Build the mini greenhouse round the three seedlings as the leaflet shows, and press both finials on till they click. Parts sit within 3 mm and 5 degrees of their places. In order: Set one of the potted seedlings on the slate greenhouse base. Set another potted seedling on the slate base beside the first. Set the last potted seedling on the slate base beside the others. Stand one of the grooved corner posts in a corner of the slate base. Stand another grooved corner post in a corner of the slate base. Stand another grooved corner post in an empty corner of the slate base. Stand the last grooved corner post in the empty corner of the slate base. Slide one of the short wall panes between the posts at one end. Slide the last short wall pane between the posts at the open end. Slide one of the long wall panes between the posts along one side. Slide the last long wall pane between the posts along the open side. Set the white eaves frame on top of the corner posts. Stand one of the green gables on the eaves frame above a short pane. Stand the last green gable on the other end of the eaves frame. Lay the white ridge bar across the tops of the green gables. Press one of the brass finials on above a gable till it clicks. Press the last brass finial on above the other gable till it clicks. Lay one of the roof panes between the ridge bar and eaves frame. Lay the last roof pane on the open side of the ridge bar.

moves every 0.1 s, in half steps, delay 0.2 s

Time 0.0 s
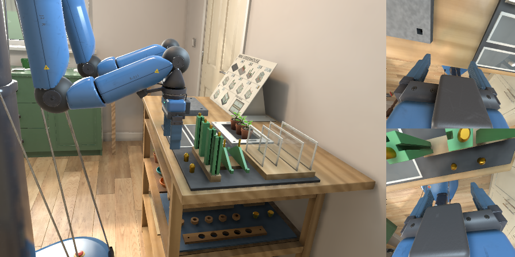C519 R491582452500600500526500403094e417548434 L479582552500600500526500403094e404546540

hold
R500494500 L500494500
R500482500e500482500 L500480500e500482500
R500470500e498466499 L500468500e500466500
R500468500e498464499 L500468500e498464499
R497478500e500478500 L498480499e498478499
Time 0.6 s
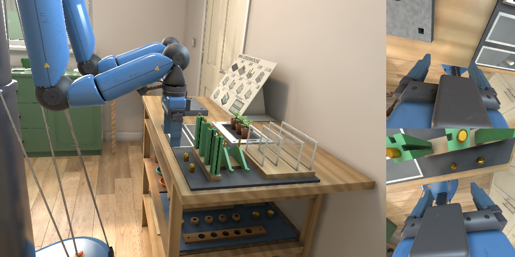C519 R492578452500600500526500403094e417545434 L479578552500600500526500403094e404543540

hold
R500500500 L500500500
hold
hold
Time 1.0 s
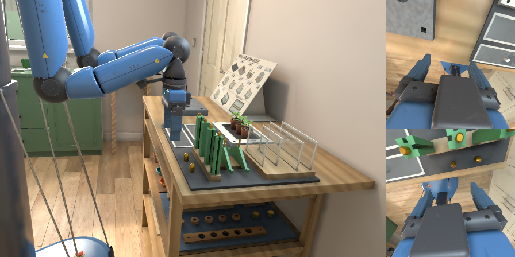C519 R491576452500600500526500403094e417542434 L479576552500600500526500403094e404540540

R500498500
R496498499 L498498506501502498462
R490500496 L497496519501504496500
R480504493 L495492536501506493500
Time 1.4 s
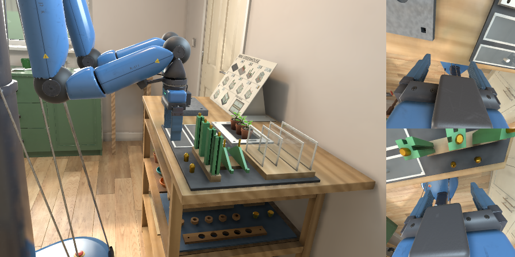C519 R491576452500600500526500403094e417542434 L479576553500600500525500403094e404540540

R470508489 L491488556502510489500
R457510486 L488486577503516484500
R444514482 L485484593504518480500
R436518479 L484482603506520478500
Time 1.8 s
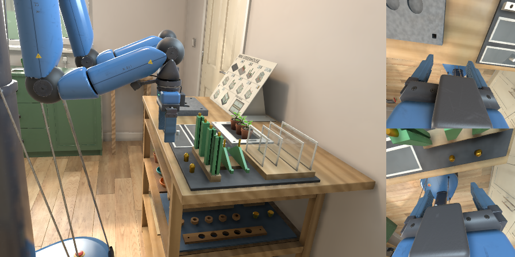C519 R485578450500600500526500403094e410542433 L478574564509600501517499402067e400541542

R429520475 L484484606504522477500
R427522473 L485486604503520479500
R429524475 L485490604501520477500
R433526476 L485492604501522477500
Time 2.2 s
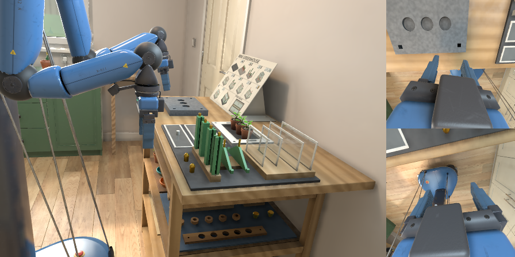C519 R469582445500600500526500403094e393540429 L475570587526597500502499400056e398541546

R436526479 L485492604501522477500
R442524481 L485494596500520479500
R454520483 L487496584499516480500
R464516487 L489498567499512486500
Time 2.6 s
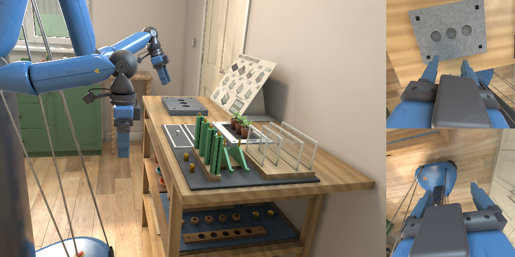C519 R455588440500600500526500403094e376534427 L472569610542591493485499401056e399539555

R475510492 L494498546501510490500
R487506494 L497498524500506494500
L499498510
hold
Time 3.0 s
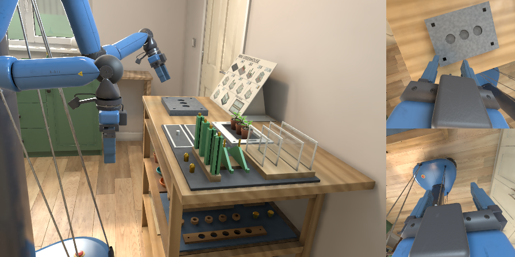C519 R449590438500600500526500403094e370531428 L471568621549587489478500403056e401537562

hold
hold
B503495496
B508485488
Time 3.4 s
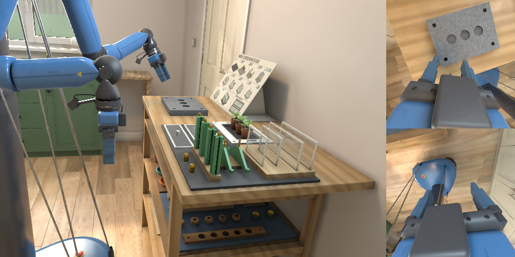C519 R449590438500600500526500403094e370531428 L471568621549587489478500403056e401537563

B514473480
R507504492 B519463472
B523454466
B526448461
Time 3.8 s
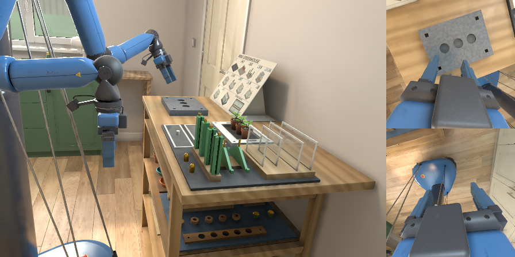C519 R454590427501600499520499402094e375531419 L486569608548586485472499404056e413537553

B528445458
B528444457
B526446459
B524450462
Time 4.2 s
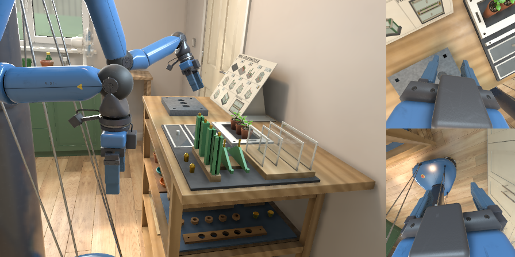C519 R465590396500600500508500400094e385531400 L520568572546587480460500408056e440537527

B522456466
B518465472
B513475480
B508486489
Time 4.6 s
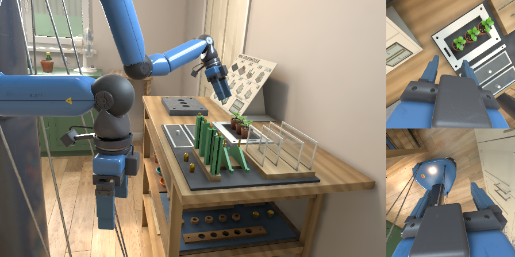C519 R470591370500600500497500400094e391531383 L543568539543587476451500413056e459537504

hold
hold
hold
hold
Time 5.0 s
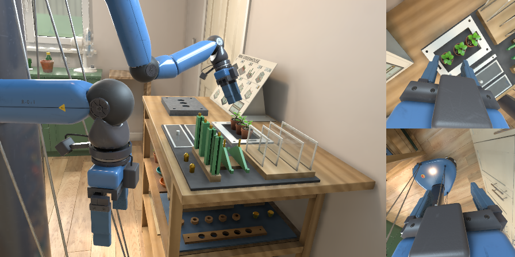C519 R471590366500600500495500400094e392531380 L547568534543587475449500414056e462537499

hold
hold
hold
hold
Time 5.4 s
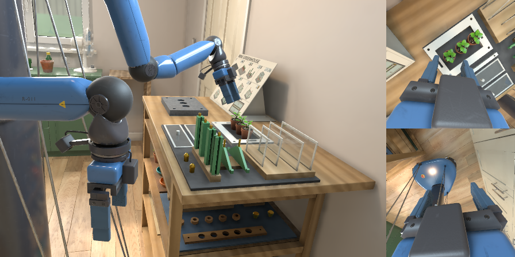C519 R470590366500600500495500400094e391531380 L547568534543587475449500414056e462537500

hold
R497498503
L499504502
L499512502
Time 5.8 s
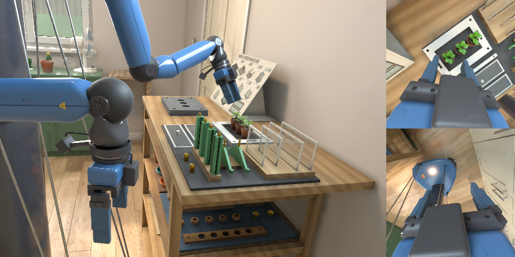C519 R470590366500600500495500400094e392531380 L547568534543587474449500414056e462537499

L497518503
L496522505
L495518506500498500500
L496510505
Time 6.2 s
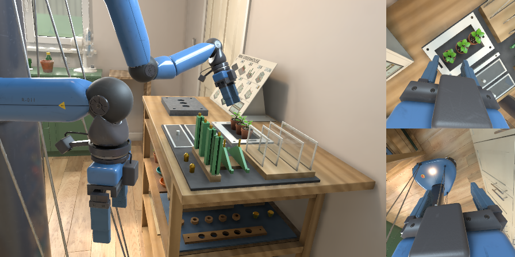C519 R470590366500600500495500400094e391531380 L546572535543587474449500414056e461537499

hold
hold
hold
hold
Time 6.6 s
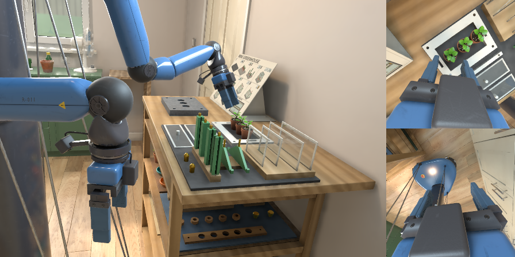C519 R470590366500600500495500400094e391531380 L546573535543587475450500413056e461537499

hold
hold
L501510498
L507524495
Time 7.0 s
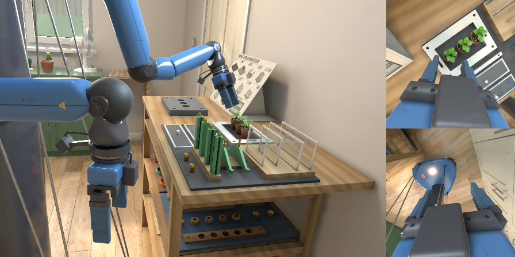C519 R470590366500600500495500400094e391531380 L546573535543587475450500413056e461537499

L511538494
L511548494
L512552492
L512550492
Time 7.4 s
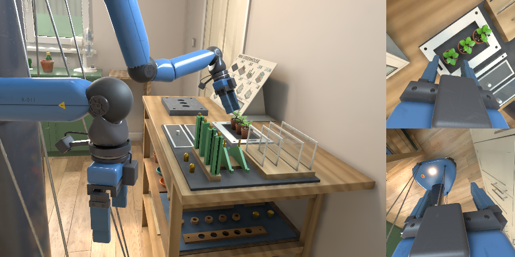C519 R470590366500600500495500400094e391531380 L548581534543587475450500413056e461537498

L510540495
L505530497
R500500500 L503516497
hold
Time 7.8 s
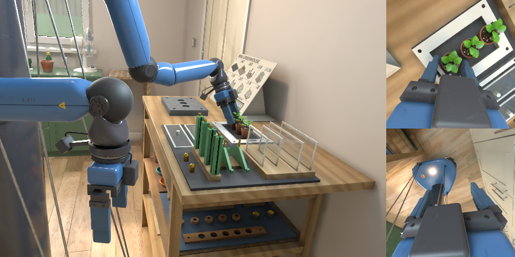C519 R470590366500600500495500400094e392531380 L550591533543587475450500414056e462537498

hold
L499498502500500500485
hold
hold
hold
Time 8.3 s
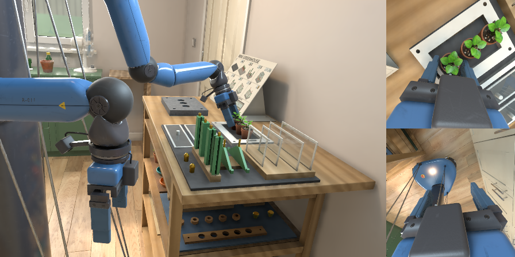C519 R470590366500600500495500400094e392531380 L550591533543587475450500413056e462537498

hold
hold
L500488500
L500474500
L500456500
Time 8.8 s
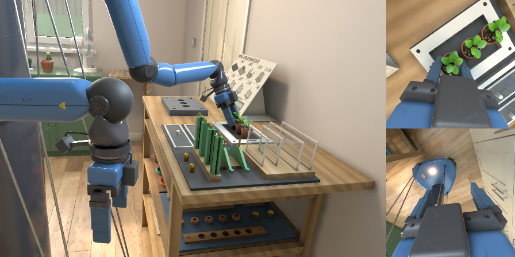C519 R470590366500600500495500400094e392531380 L550591533543587475450500413043e462537498

L499446502
L495450506
L488460511
L477476523
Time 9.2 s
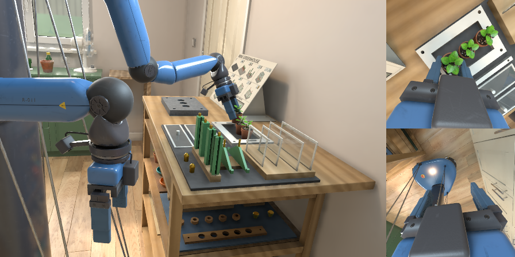C519 R470590366500600500495500400094e392531380 L550581533543587475450500413043e462537499

L468488536
L454492550
L443490562
L435488571
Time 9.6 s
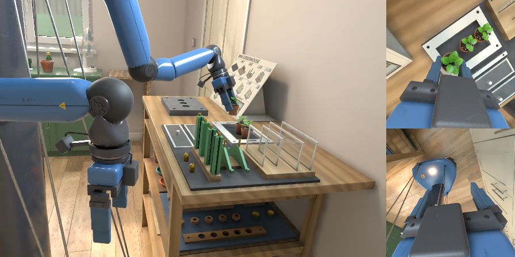C519 R470590366500600500495500400094e392531380 L544577539543587475450500413043e460537501

L430490574
L428492575
L430494574
L431496575
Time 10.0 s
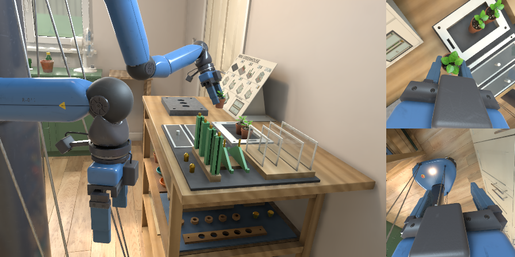C519 R470590366500600500495500400094e392531380 L530574555543586475450500413043e458536507

L431498575
L430500577
L430502574
L436502566
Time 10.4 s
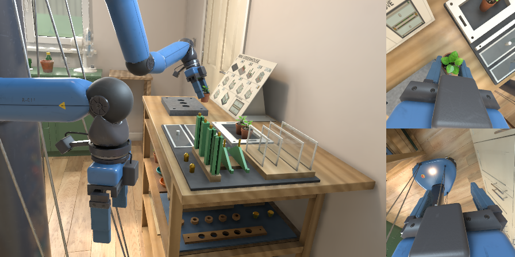C519 R470590366500600500495500400094e392531380 L515574572543586474450500414043e455533517

L444502557
L459504544
L472508532
L484524518
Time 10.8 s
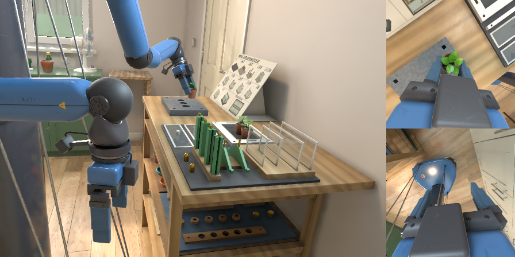C519 R470590366500600500495500400094e392531380 L502575587543586474450500414043e453528526

L491538508
L495540503
L499530502
L500516500
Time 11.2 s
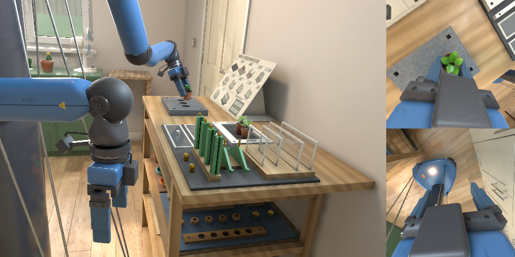C519 R470590366500600500495500400094e392531380 L498581590543586474450499414043e452527529

L500508500
hold
hold
hold
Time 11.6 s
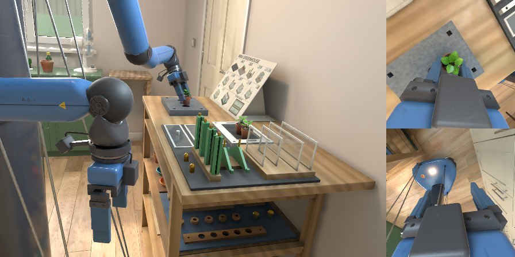C519 R470590366500600500495500400094e392531380 L498584591543587475450500414043e452527529

L501500498
hold
L500500500
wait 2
L498506499
L498514499
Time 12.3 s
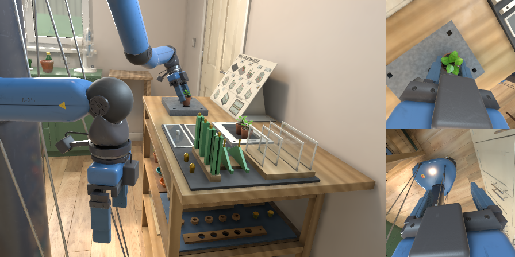C519 R470590366500600500495500400094e392531380 L498585591543587475450500413043e452527529

L500516500
L499514502
hold
L500502500
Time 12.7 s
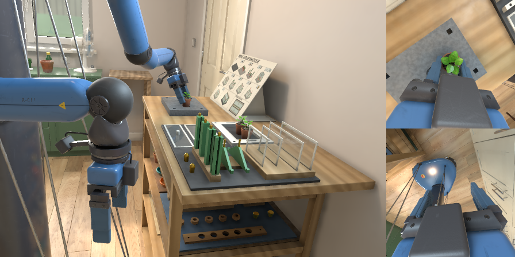C519 R470590366500600500495500400094e392531380 L498588590543587475450500414043e452527529

hold
hold
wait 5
L501498498499500502511
hold
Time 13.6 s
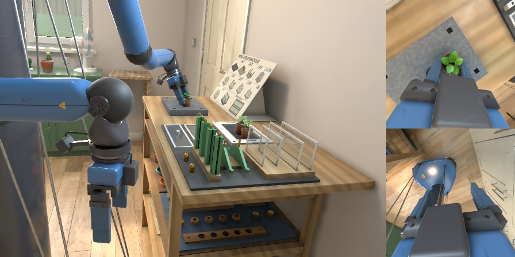C519 R470590366500600500495500400094e392531380 L498588591543587475450500413043e452527529

hold
hold
hold
hold
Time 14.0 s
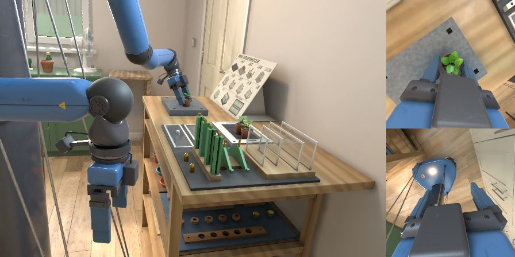C519 R470590366500600500495500400094e392531380 L498588590543587474450499413054e452527529

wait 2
L496488502
L493474505
L490460505
L489452506
L488448505
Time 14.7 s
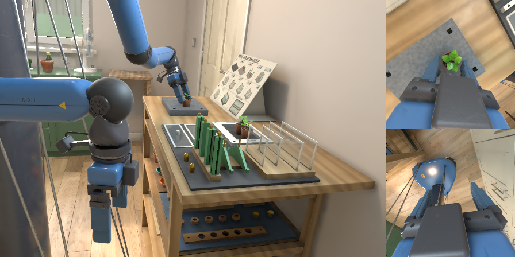C519 R470590366500600500495500400094e392531380 L497583591543587474450499413054e452527529

L490448505
L495444503
L499442502500500500503
L507454492
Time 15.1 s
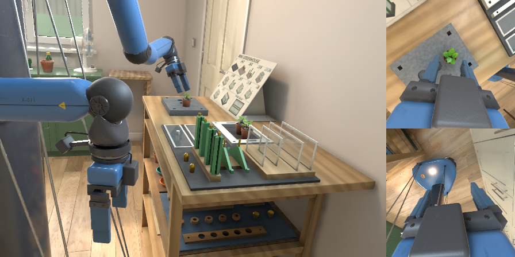C519 R470590366500600500495500400094e392531380 L495571592543587474450499413054e451526530

L517470483
L531486471500500500500
L546496460
L560502447502498501500
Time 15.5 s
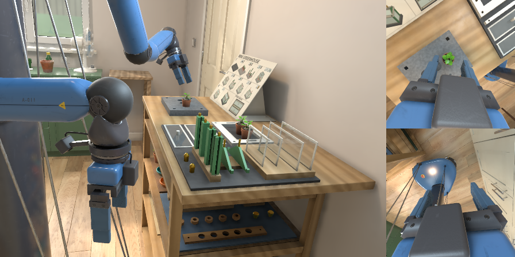C519 R470590366500600500495500400094e392531380 L499564589542587475450499413057e453527528

L572504436502496501500
L576504429500496503500
L575504424500498503500
L573506423502498501500
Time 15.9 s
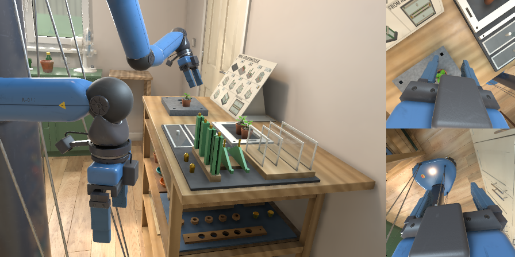C519 R470590366500600500495500400094e392531380 L513565575541588477452499412057e457532518

L571508422502498501500
L567510421502498501500
L563512417502496501500
L558514413
